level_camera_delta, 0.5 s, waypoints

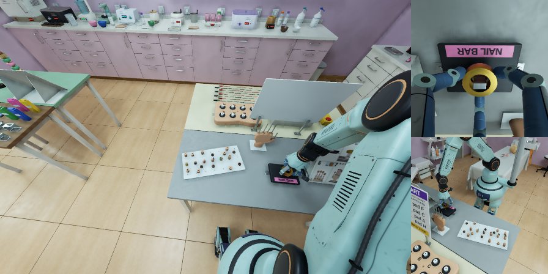R 443 703 292, 0 100 -2, -81 1 58, 49, tips 0 -32 146, 28 17 146, -28 16 146. Base. Camera 763, 0 81 59, 100 0 0

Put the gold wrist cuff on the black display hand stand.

R500520500500500500485t500506498i492495498m508496498 B500500500
